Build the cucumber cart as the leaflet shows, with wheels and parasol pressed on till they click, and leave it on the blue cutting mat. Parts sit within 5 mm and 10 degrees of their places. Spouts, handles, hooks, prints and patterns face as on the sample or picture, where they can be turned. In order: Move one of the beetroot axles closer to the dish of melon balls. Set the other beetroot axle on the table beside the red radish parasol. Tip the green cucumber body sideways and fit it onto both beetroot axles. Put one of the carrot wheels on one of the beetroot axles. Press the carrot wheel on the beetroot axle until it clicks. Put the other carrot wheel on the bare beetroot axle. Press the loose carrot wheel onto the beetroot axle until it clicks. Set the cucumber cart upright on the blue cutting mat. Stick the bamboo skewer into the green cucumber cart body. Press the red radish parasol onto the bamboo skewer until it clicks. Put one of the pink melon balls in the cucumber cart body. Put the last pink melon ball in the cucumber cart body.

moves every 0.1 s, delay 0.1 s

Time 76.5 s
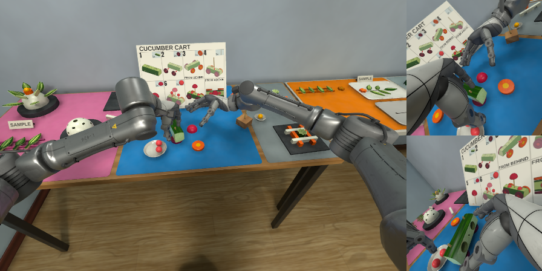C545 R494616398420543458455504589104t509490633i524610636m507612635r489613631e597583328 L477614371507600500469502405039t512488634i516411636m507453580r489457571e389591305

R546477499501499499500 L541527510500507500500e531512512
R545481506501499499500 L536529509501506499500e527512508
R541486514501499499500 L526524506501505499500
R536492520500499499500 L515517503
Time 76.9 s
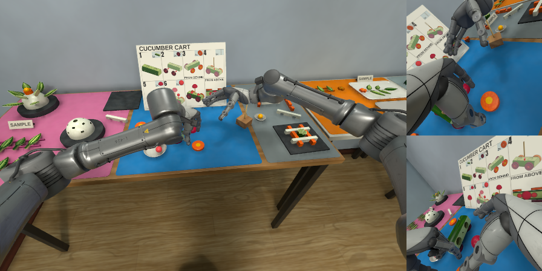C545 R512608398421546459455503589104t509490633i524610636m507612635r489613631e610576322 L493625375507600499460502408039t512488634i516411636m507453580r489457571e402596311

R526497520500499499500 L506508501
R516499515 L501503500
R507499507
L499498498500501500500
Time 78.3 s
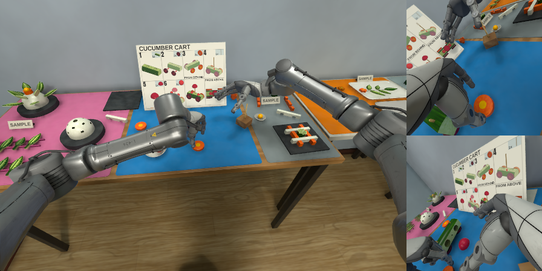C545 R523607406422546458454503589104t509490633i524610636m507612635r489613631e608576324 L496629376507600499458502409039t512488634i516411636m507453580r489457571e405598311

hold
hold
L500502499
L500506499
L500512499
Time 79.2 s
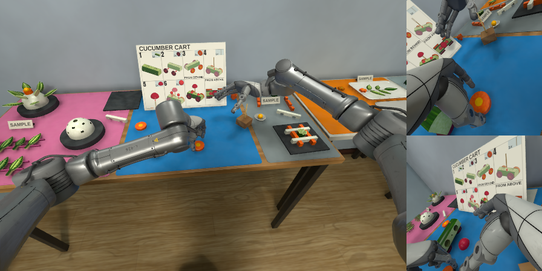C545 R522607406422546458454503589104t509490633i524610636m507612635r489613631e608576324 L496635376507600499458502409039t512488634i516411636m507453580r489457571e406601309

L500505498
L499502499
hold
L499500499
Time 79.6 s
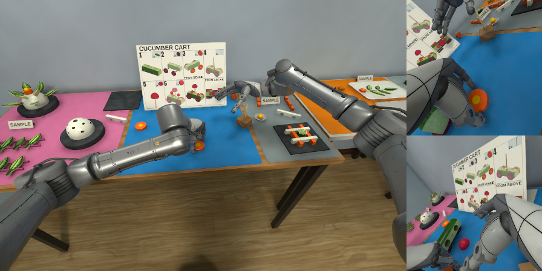C545 R522607406422546458454503589104t509490633i524610636m507612635r489613631e608576324 L496637376507600499458502409040t512488634i516411636m507453580r489457571e406602309

Lt500497500i500501500
Lt501493500i500505500
Lt502490500i500508500
Li500510500
Lt501492500i500505500
Lt499503500i500502500
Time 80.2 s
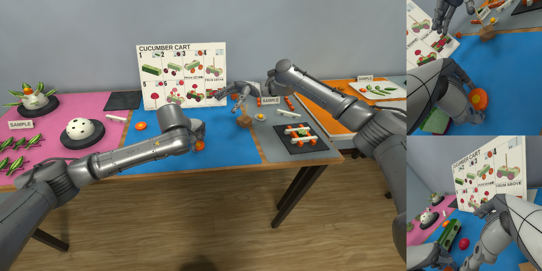C545 R522607407422546458454503589104t509490633i524610636m507612635r489613631e608577324 L496637376507600499458502409030t513482635i516419636m507453580r489457571e406602309

Lt500499499i501504499m500500498r500500498
Lt500499499m500500497r500500497
Lt500496499i500506499m500500496r500500497
Lm500500497r500500497
Lm500500497
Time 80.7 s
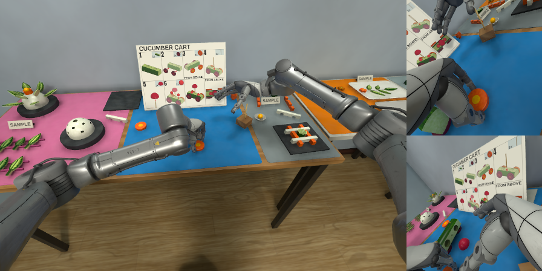C545 R522607406422546458454503589104t509490633i524610636m507612635r489613631e607576324 L496637376507600499458502409030t513483634i516420635m507453577r489456568e406602309

Lr500499498
hold
L499499499
L499496499
L498491500
L494481501501501499500
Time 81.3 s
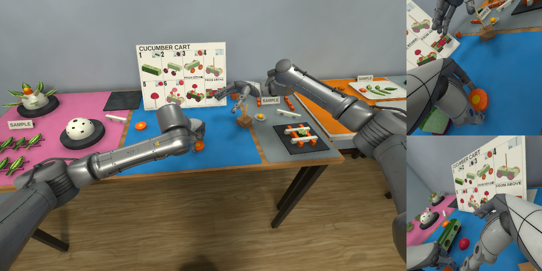C545 R522607406422546458454503589104t509490633i524610636m507612635r489613631e608576324 L496637376507600499458502409030t513483634i516420635m507453574r489455566e406602309

L488471504501504499500
L479462508500507500500
L471458512500510500500
L464462514500512500500
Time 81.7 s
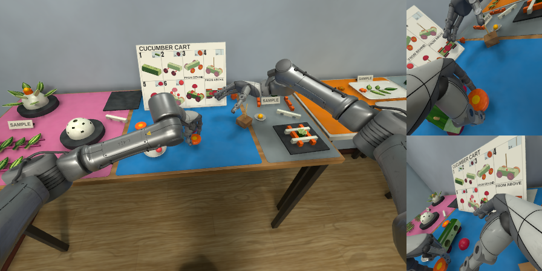C545 R522607406422546458454503589104t509490633i524610636m507612635r489613631e608576324 L491627378507600499454502411030t513483634i516420635m507453574r489455566e401596310

L461470515499512500500
L466484513499510499500
L474496510500508499500
L485504505500505500500
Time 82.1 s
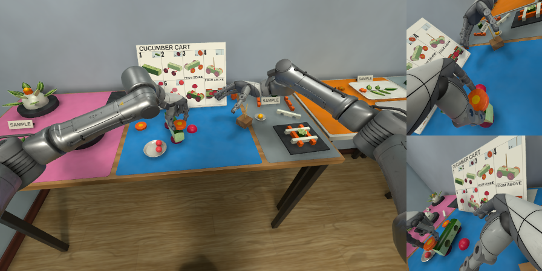C545 R522607406422546458454503589104t509490633i524610636m507612635r489613631e608576324 L477615384507600497440502420030t513483634i516420635m507453574r489455566e391584310

L493505502
L498504500
hold
hold
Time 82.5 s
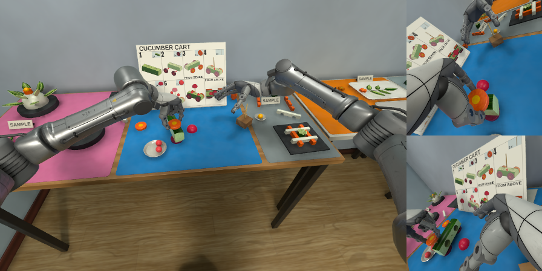C545 R522607406422546458454503589104t509490633i524610636m507612635r489613631e608576324 L473617386507600497437502423030t513483634i516420635m507453574r489455566e389584309

L500499498
hold
L500500499
L500501499
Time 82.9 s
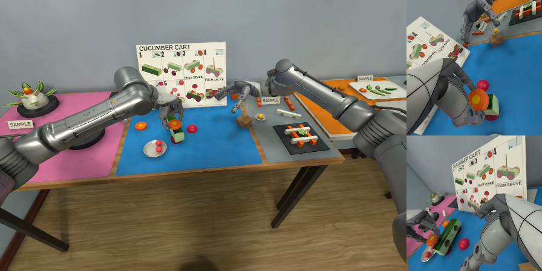C545 R522607406422546458454503589104t509490633i524610636m507612635r489613631e608576324 L473617385507600497437502423030t513483634i516420635m507453574r489455566e389584309

L501502499
L501503498
L500503498e501498502
L499504499e500498501
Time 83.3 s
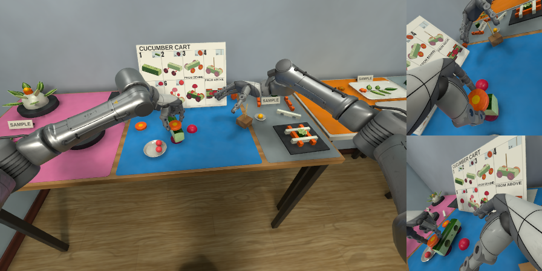C545 R522607406422546458454503589104t509490633i524610636m507612635r489613631e608576324 L474618385507600497437502423030t513483634i516420635m507453574r489455566e390585309

L499504499e502501501
L500505499
L500503499
L500502499
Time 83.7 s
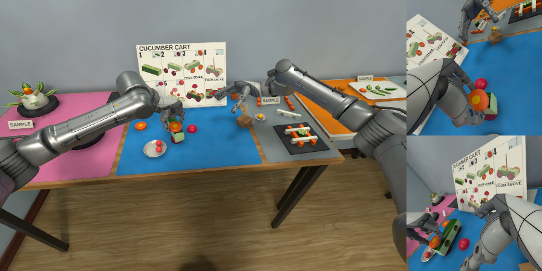C545 R522607406422546458454503589104t509490633i524610636m507612635r489613631e608576324 L474620386507600497437502423030t513483634i516421635m507453574r489455566e389585309

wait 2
L499500499
hold
Lt499496500m500500499
Lt499496500
Lt500498500i501502500
Lt500500499i500499500m500500501
Lt500501500
hold
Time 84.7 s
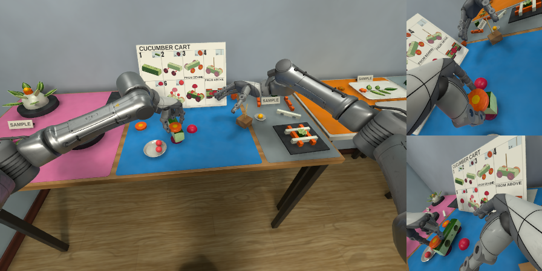C545 R522607406422546458454503589104t509490633i524610636m507612635r489613631e608576324 L474621386507600497437502423031t513484633i516419635m507453574r489455566e389585309

Lt500501500i500499500
Lt500501500
Lt500503500i500497500
L500499498i500495500m500500502r500500502
L500499498500501501500t500501500i500495500m500500504r500501503
Lt500499500m500500504r500501504
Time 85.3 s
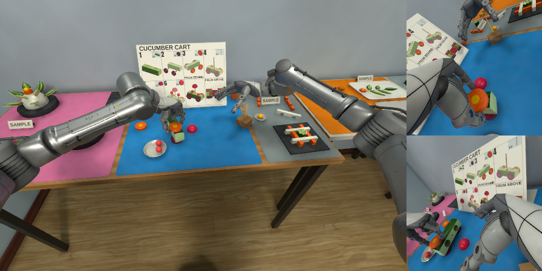C545 R522607406422546458454503589104t509490633i524610636m507612635r489613631e608576324 L474621385507600497437502423036t512487634i516415635m507453576r489456567e389585308

L500497499500500500500t500501500i501496500m500500503r500501503
L500495499r500500502
L500492500i500498500m500500501
L501489501r500500501
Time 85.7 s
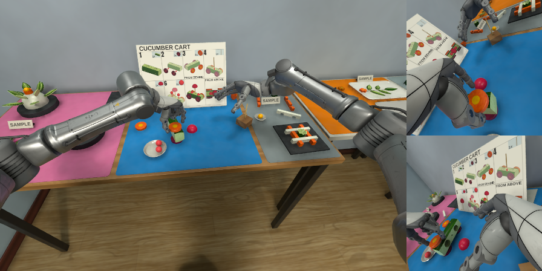C545 R522607406422546458454503589104t509490633i524610636m507612635r489613631e608576324 L474620385506600497436502423039t512487634i516411635m507453579r489457570e389585309

L504488504502500499500
L509489509503500498500
L512494511503500497500
L512498512503499497500
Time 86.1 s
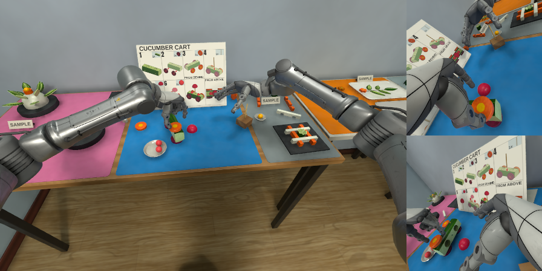C545 R522607406422546458454503589104t509490633i524610636m507612635r489613631e608576324 L476616389508600499436504423040t512488634i516411635m507453580r489457571e391583310

L509502509503499498500
L505505505502500499500
L502507501
L501507499501500499500
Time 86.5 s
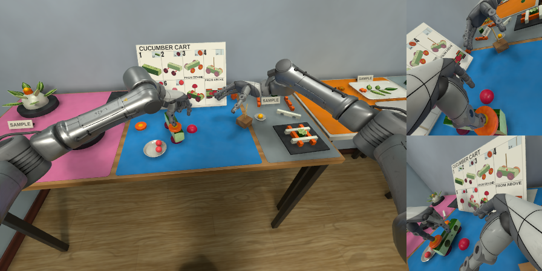C545 R522607406422546458454503589104t509490633i524610636m507612635r489613631e608576324 L480617392510599502437508423040t512489634i516411635m507453580r489457571e395585312

L500508499
Lt500499501
L499505499t500498501
L499500499
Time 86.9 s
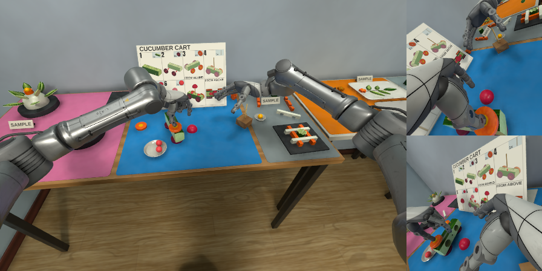C545 R522607407422546458454503589104t509490633i524610636m507612635r489613631e607577325 L480617393510599502437508423041t512489634i516411635m507453580r489457571e395585313

L499497499
L500495499
L500494498t500498500
Lt500500499
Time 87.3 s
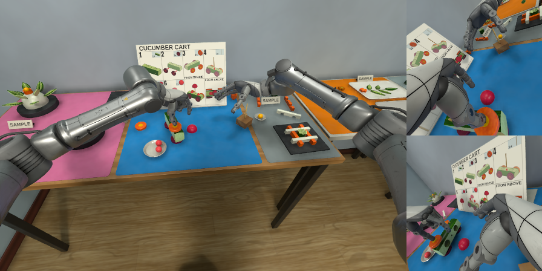C545 R522607406422546458454503589104t509490633i524610636m507612635r489613631e608576324 L480616392511599502437508423039t512487634i516411635m507453580r489457571e395585312

Lt500501500
Lt500501500
L499499499
L499500499
L499501499
L500503499
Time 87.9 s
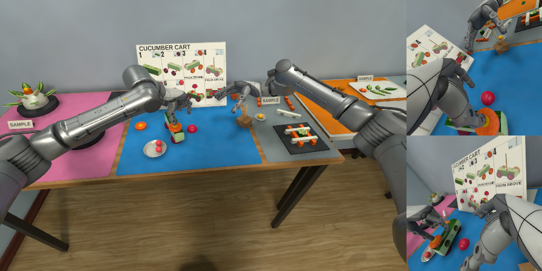C545 R522607406422546458454503589104t509490633i524610636m507612635r489613631e608576324 L480616392511599503437509423040t512488634i516411635m507453580r489457571e395584312

L500505498
L500507498
L499508499
L499510499
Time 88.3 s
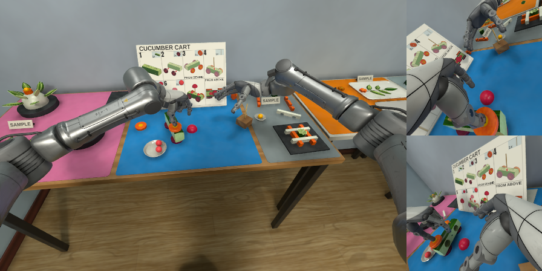C545 R522607406422546458454503589104t509490633i524610636m507612635r489613631e608576324 L480617392511599503437509423039t512488634i516411635m507453580r489457571e395585312

L499512499
hold
L499509499
L499505499
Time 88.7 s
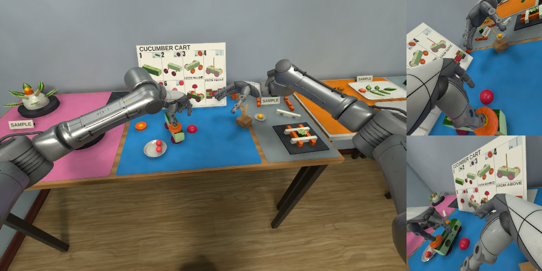C545 R522607407422546458454503589104t509490633i524610636m507612635r489613631e607577325 L480618393510599502437508423039t512488634i516411635m507453580r489457571e395585313

L499499499
L499496499
L499493498
L500493498
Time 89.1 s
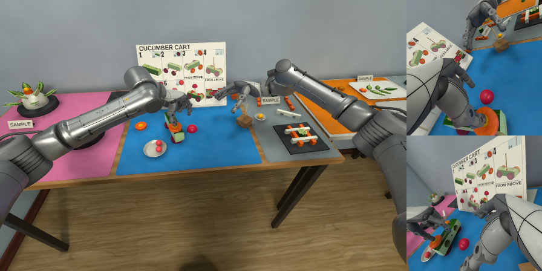C545 R522607407422546458454503589104t509490633i524610636m507612635r489613631e607576324 L480617392510599502437508423040t512488634i516411635m507453580r489457571e395585312

L500495498
hold
hold
hold
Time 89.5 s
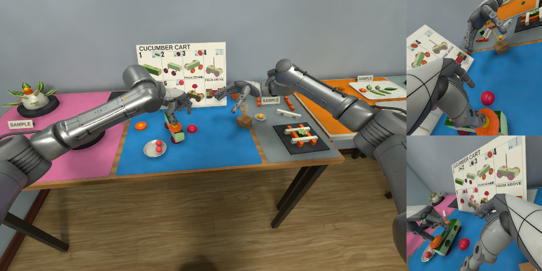C545 R522607406422546458454503589104t509490633i524610636m507612635r489613631e608576324 L480616392511599503437509423040t512488634i516411635m507453580r489457571e395585312

L497495499
L494490500500499500500
L486483503500498500500
L477479505499497501500
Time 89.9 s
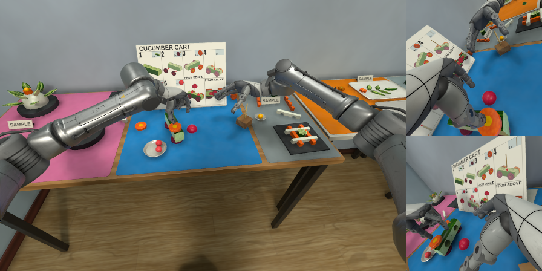C545 R522607406422546458454503589104t509490633i524610636m507612635r489613631e608576324 L479614392511599503437509423040t512488634i516411635m507453580r489457571e394584312

L466481507499495501500
L460487509499494501500
L456498511498493501500
L454506512498493501500
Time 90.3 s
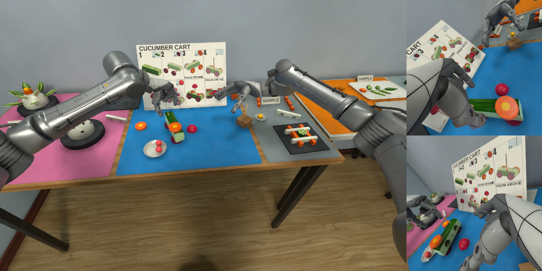C545 R522607406422546458454503589104t509490633i524610636m507612635r489613631e608576324 L465607396510600502443507418040t512488634i516411635m507453580r489457571e389579310

L454512511498493501500
L455515511499493501500
L458520510499494501500
L462526509499495501500e494505493
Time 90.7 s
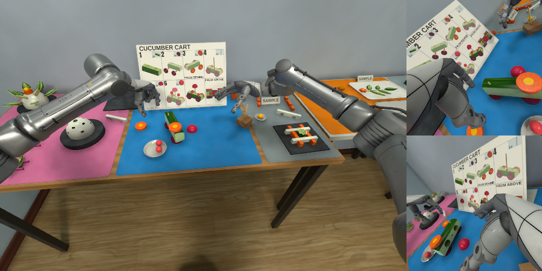C545 R523607406422546458454503589104t509490633i524610636m507612635r489613631e608576324 L446613401509600500451504413040t512488634i516411635m507453580r489457571e383578306

L467530508499495501500
L473532506500496501500
L480527504500497501500
L487518502500498501500
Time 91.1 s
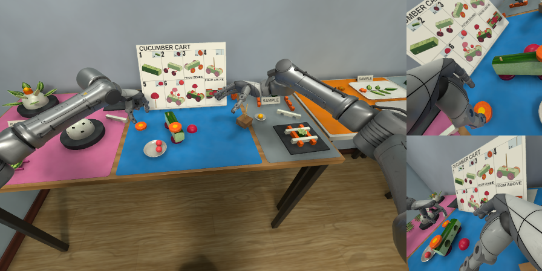C545 R523607406422547458454503589104t509490633i524610636m507612635r489613631e608576324 L434625405508600499457503410040t512488634i516411635m507453580r489457571e381581303

L494508501
hold
hold
hold
hold
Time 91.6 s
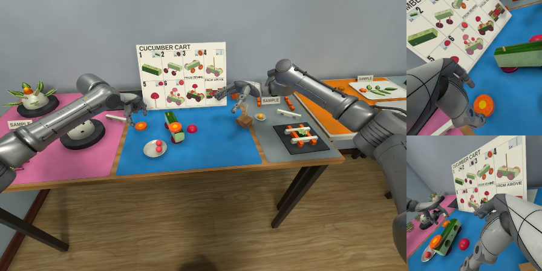C545 R523607406422547458454503589104t509490633i524610636m507612635r489613631e608576324 L431629405507600499458502409040t512488634i516411635m507453580r489457571e381583302

hold
L501499499
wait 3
L500502498
L500506498
